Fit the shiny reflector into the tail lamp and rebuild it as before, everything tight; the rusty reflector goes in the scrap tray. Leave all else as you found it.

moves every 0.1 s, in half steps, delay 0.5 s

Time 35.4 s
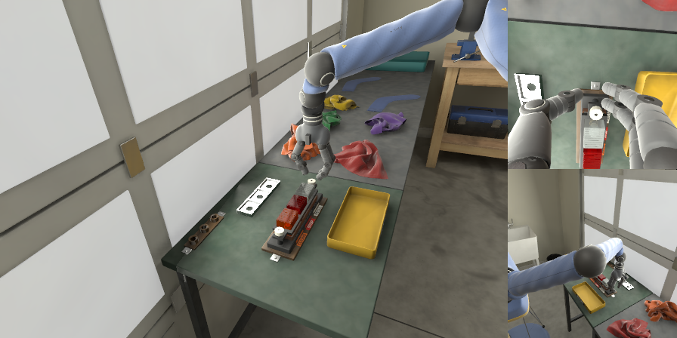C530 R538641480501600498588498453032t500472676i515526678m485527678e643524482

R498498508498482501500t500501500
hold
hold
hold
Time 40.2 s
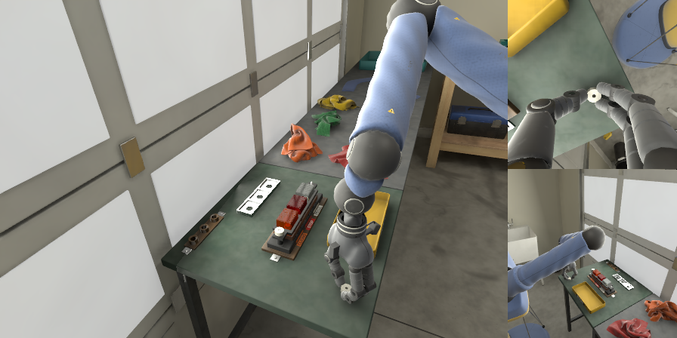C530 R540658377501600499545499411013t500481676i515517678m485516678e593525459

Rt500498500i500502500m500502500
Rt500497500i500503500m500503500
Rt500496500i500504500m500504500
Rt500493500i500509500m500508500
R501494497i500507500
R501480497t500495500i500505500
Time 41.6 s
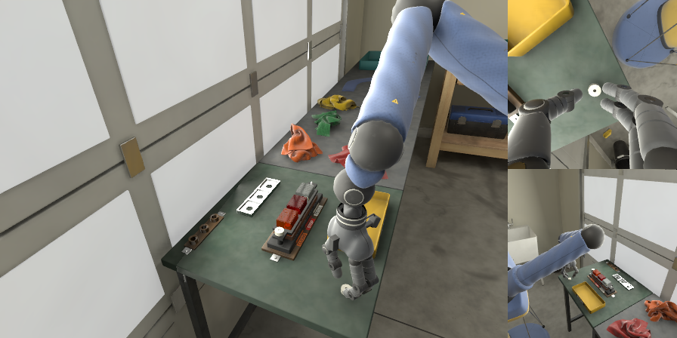C530 R539651378500600499546499411033t500471676i515527678m485526678e597521459

R416472583503460501500e488490482
R425488574503464501500e480498484
R437504560504470503500e475506489
R461520538504480503500e477514497
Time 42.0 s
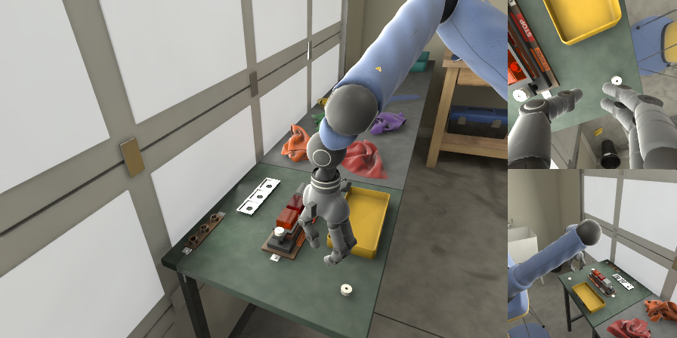C530 R527637391502600498564498423033t500472676i515527678m485527678e604514459

R482526517501490502500e483516503
R495520503e490514506
R499512498
hold
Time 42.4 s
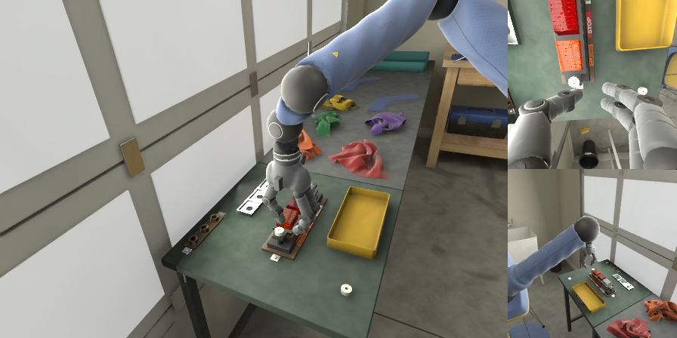C530 R509631409502600498583497445032t500472676i515526678m485527678e603511455

R501502497
hold
hold
R501512497
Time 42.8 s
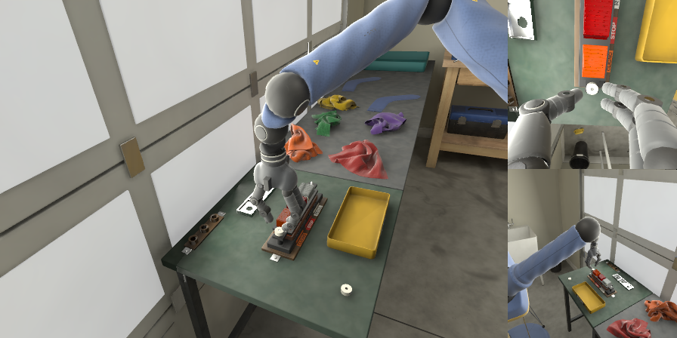C530 R504636415502600499588498453032t500472676i515526678m485527678e600513455

R501524497503500501500
R501524497
R503514498
R520506503
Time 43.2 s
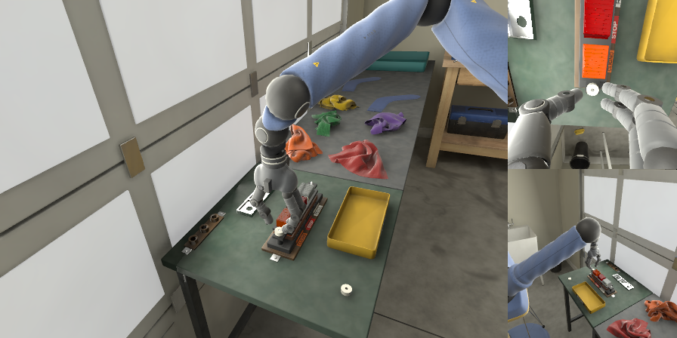C530 R504637415501600499588499453032t500472676i515526678m485527678e599514455

R531500501
R508496466
R473498428e453502465
R442500436t500505499e435506454
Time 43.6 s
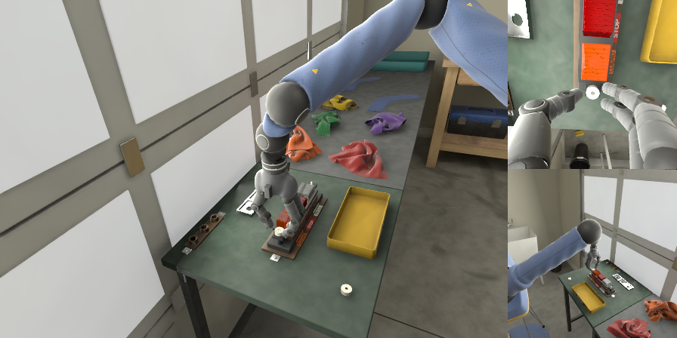C530 R504641415501600500588499453032t500472676i515526678m485527678e598516456

R432500481e447512466
R470498537e493512504
R521498571e538506536
R561494555e560498547
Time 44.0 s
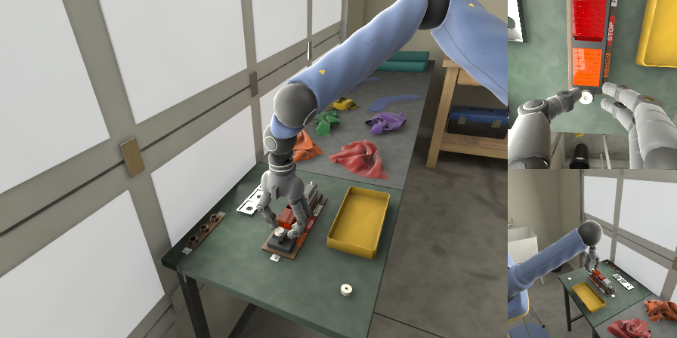C530 R507641413500600500588500453037t500467677i515526678m485527678e599516457

R569498521e554498539
R529498458i500496499e504498503
R479496422e456500467
R441500435i500499500e433506455
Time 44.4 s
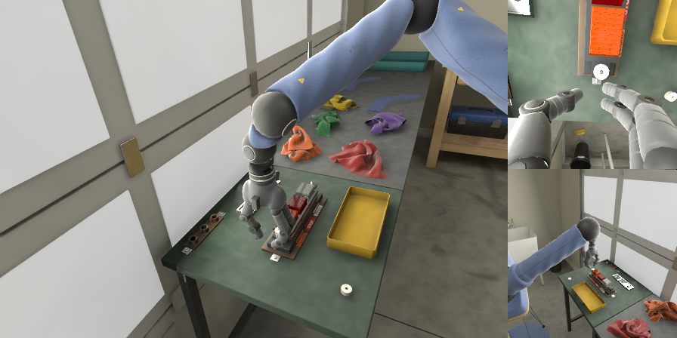C530 R496642409502600500588499453032t500472676i515526678m485527678e591517451

R432500481i500501500e447514466
R471498539e493510504
R524498571e538506536
R561494555e561500548
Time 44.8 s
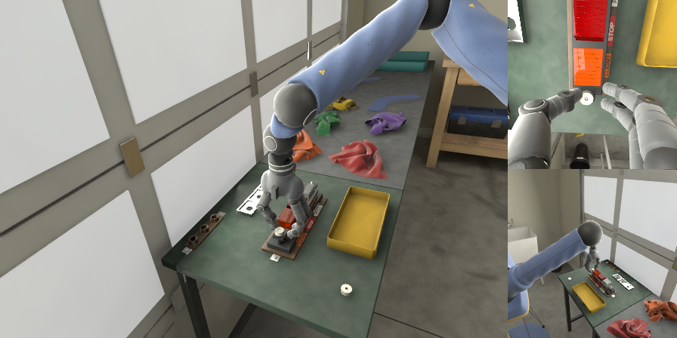C530 R507642414500600500588500452036t500468677i515527678m485527678e599516457

R568498519i500491498e553498537
R529496458i500496499e504496503
R479496422i500498500e455500468
R441500435e433508455
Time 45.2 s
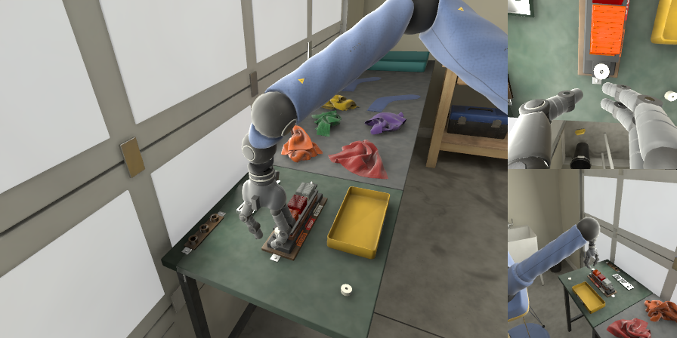C530 R496642409502600500588499453032t500472676i515527678m485527678e591517451

R433500482e447514466
R471498539e495510503
R523498570e538506536
R561494555e559500548
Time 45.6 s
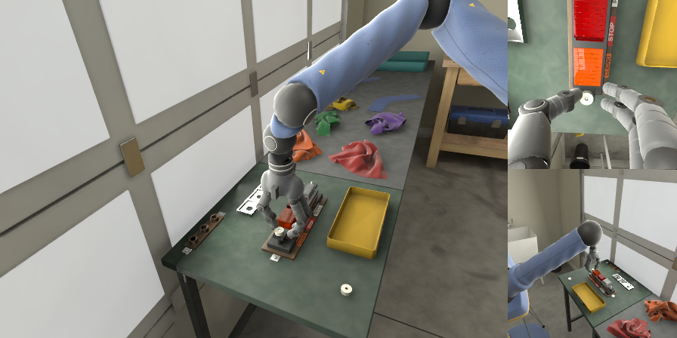C530 R507641414500600500588500452036t500468677i515527678m485527678e599516457

R569498521e552498540
R529498458e504498503
R479498422e456500467
R441500435e435508454
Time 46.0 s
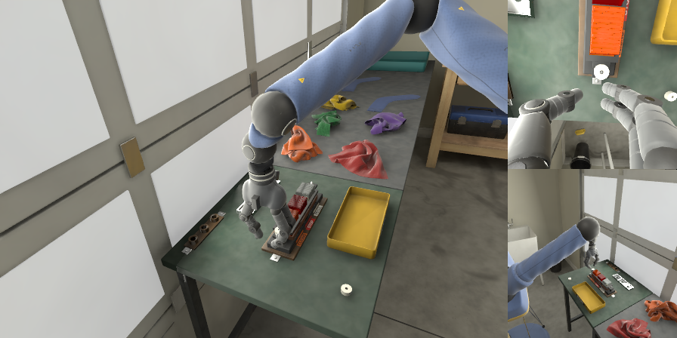C530 R496642409502600500588499453032t500472676i515526678m485527678e591517451

R432500481e447514466
R473498538e493510504
R521496571e537504537
R561494555e559500548
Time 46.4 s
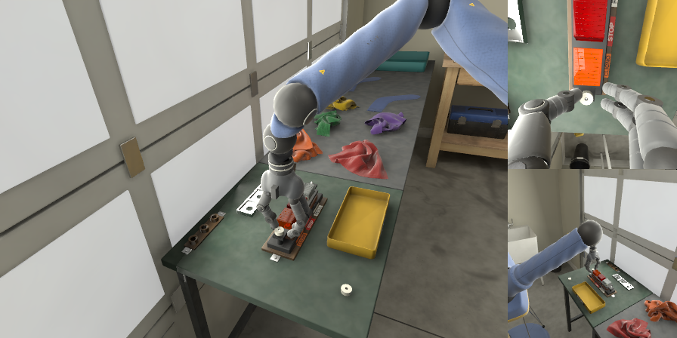C530 R507641414500600500588500452036t500468677i515527678m485527678e599516457

R568498519e553498537
R529498458e505498502
R479496422e456500467
R441500435e433508455
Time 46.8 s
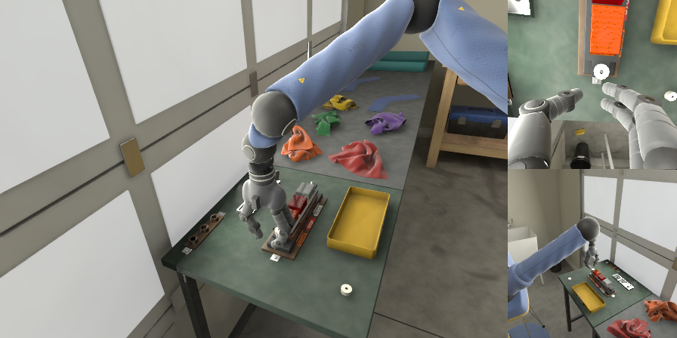C530 R496642409502600500588499453032t500472676i515526678m485527678e591517451

R432500481e447514466
R471498539e493510504
R524498571e538504536
R561496555
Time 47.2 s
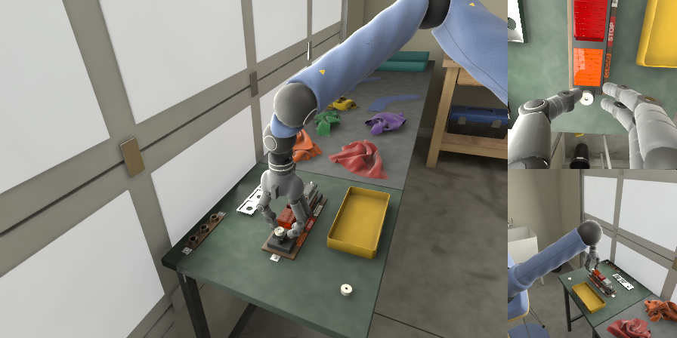C530 R507641414500600500588500452036t500468677i515527678m485527678e599516457

R568498519
R529496458
R479496422
R441500435e435506454
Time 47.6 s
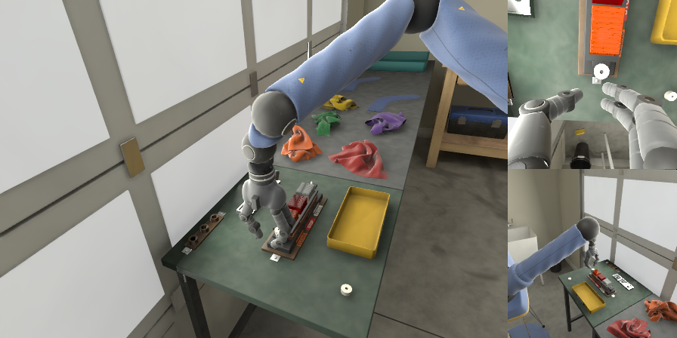C530 R496642409502600500588499453032t500472676i515526678m485527678e591517451

R433500482e447508463
R471498539e494508501
R523498570e537506537
R561496555e560500549
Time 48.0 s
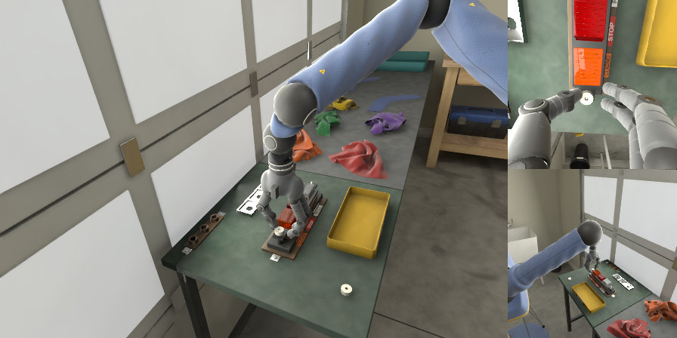C530 R507641413500600500588500452036t500468677i515527678m485527678e600516457

R569498521e554498539
R530498460e505498502
R479496422e456500467
R440500433e433508455
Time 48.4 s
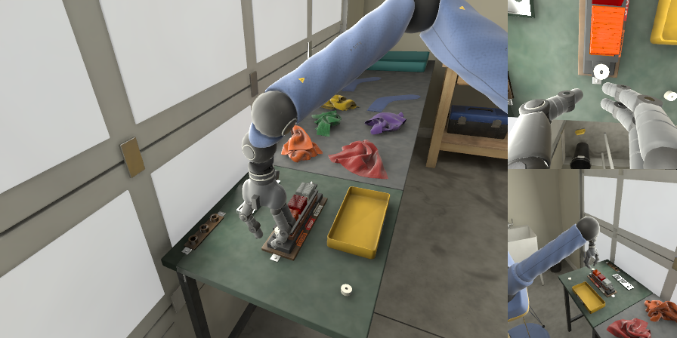C530 R496642409501600500588499453032t500472676i515526678m485527678e591516450

R432500481e447514466
R471498539e493510504
R522498572e537504537
R561496555e559500548
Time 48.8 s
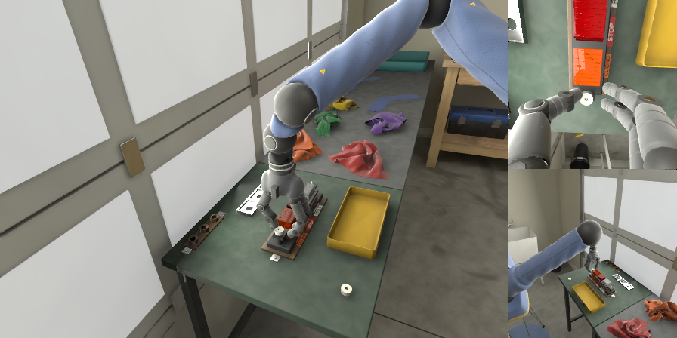C530 R507641414500600500588500452037t500468677i515527678m485527678e600515457

R568498519e553498537
R529498458e505498502
R479496422e456500467
R442500434e433508455
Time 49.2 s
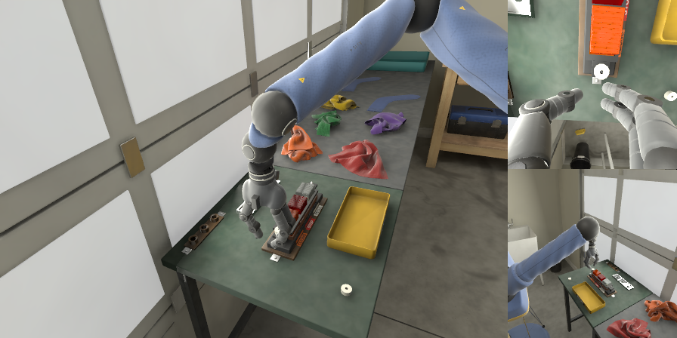C530 R496642409502600500588499453032t500472676i515526678m485527678e591516450

R432500481e447514467
R471496539e493510504
R521496571e537506537
R561496555e559500548
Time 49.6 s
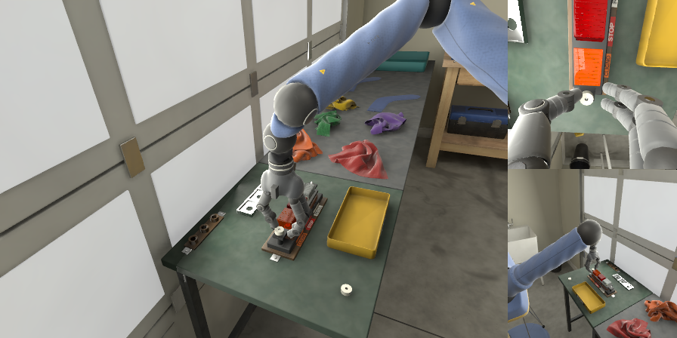C530 R507641414500600500588500452036t500468677i515527678m485527678e600515457

R568500519i500491498e553498537
R529498458e505496502
R486496421i500499500e460500470
R475500431e458504471
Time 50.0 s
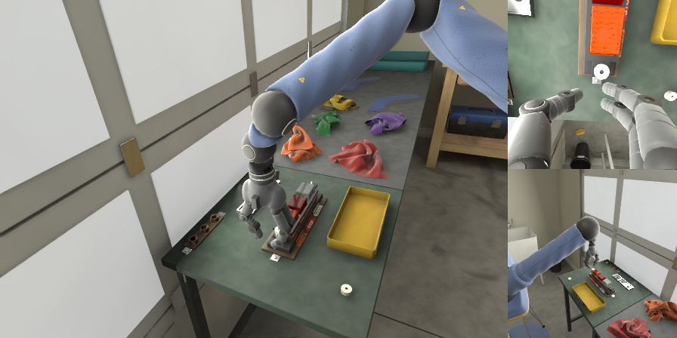C530 R496642409502600500588499453032t500472676i515526678m485527678e591516450

R491500471e481506490
Re499504503
hold
R494498497
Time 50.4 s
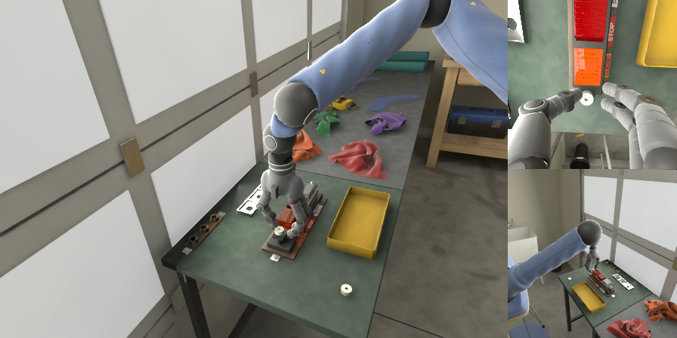C530 R507641414500600500588500452036t500468677i515526678m485527678e600515456

R464496497
R442498507
R470498540
R519498567e535502533
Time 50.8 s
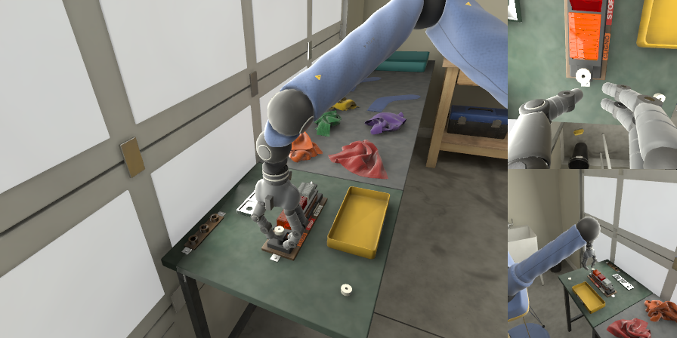C530 R504641406501600500588499453032t500472676i515526678m485527678e595515452

R562496554e559494545
R572500522i500491498e554496539
R531500462e506498503
R479496422e456500467
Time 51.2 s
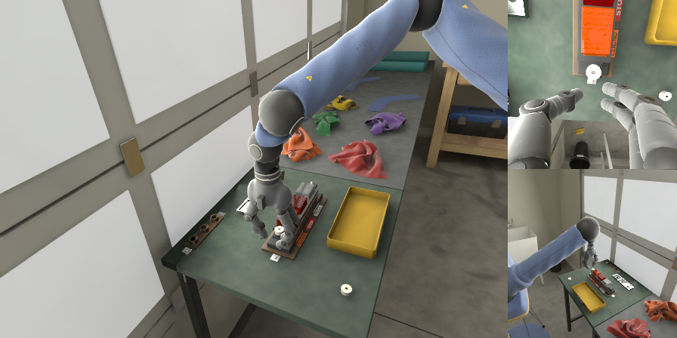C530 R497641406501600500588499453032t500472676i515526678m485527678e590516450

R441498432i500500501e435508454
R434500480i500501500e447514466
R471498539e493510504
R521498571e537504537
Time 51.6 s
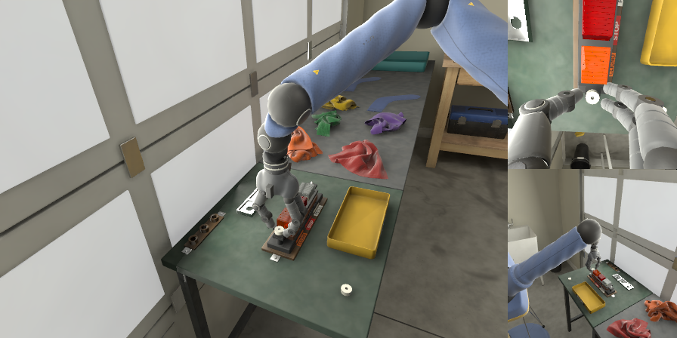C530 R506641416500600500588499453032t500472676i515527678m485527678e600515457

R561496555e559500548
R568498519i500491499e553498537
R529498458e505498502
R479496420i500498500e455500468
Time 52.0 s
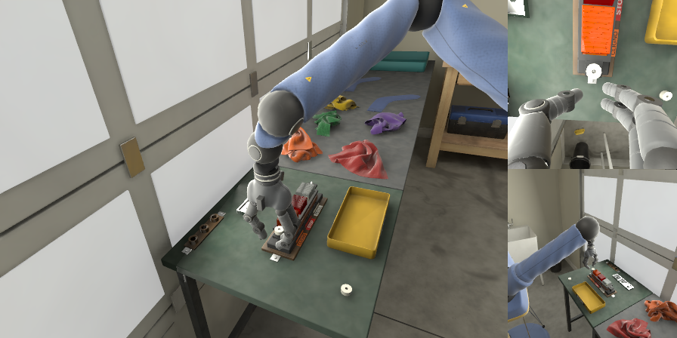C530 R497641406501600500588499453032t500472676i515527678m485527678e590516449

R442500434e433508455
R433500482e447514466
R471498539e493512504
R521496571e537504537
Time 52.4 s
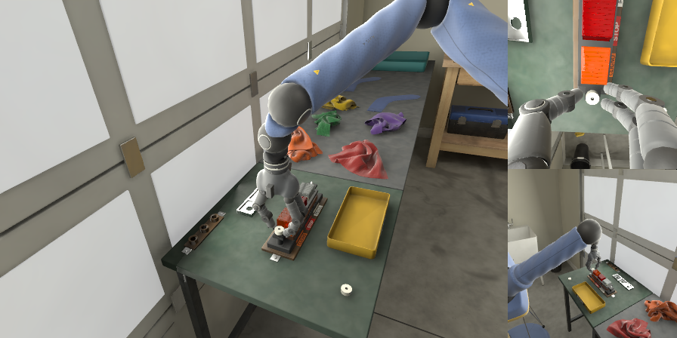C530 R506641416500600500588499453033t500472676i515528678m485527678e600515457

R561496555e559498548
R568498519e553498537
R529498458e505498502
R479496422e456502467
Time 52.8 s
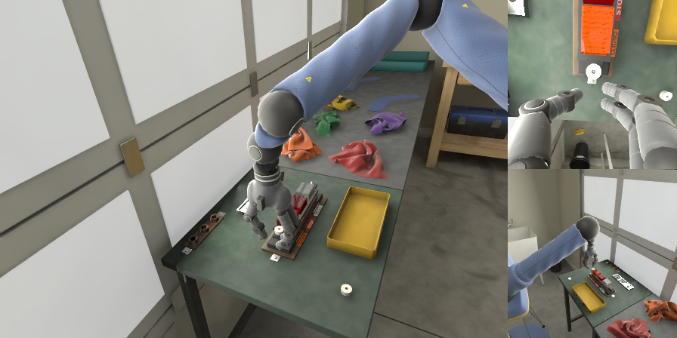C530 R497641406501600500588499453032t500472676i515526678m485527678e590516449

R442500434e434508456
R435500481e447514467
R471498539e492510502
R521498571e536506535
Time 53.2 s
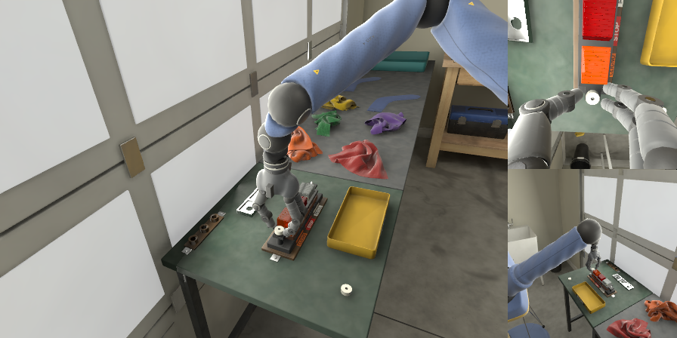C530 R506641416500600500588499453032t500472676i515527678m485527678e600515457

R561496555e559500548
R567498518e553496537
R529498458e505498502
R479496422e457502469
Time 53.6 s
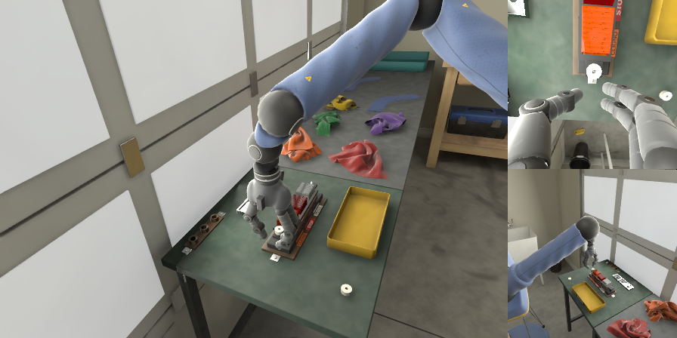C530 R497641406501600500588499453032t500472676i515526678m485527678e590515449

R443500435e434508456
R435500481e447512467
R471498539e492510502
R521498571e536506535
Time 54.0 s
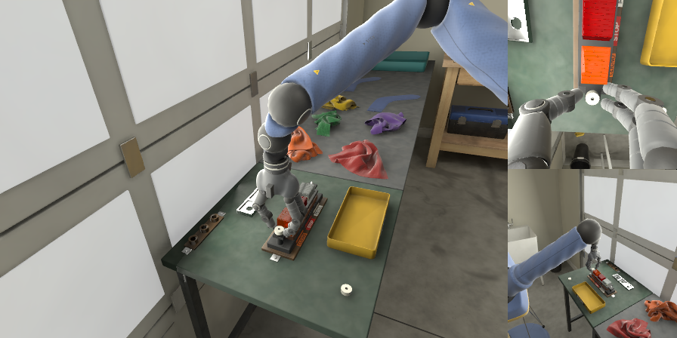C530 R506641416500600500588499453032t500472676i515527678m485527678e600515457

R560494554e559500548
R567498518e554498539
R529498458e505498502
R479498422e457502469
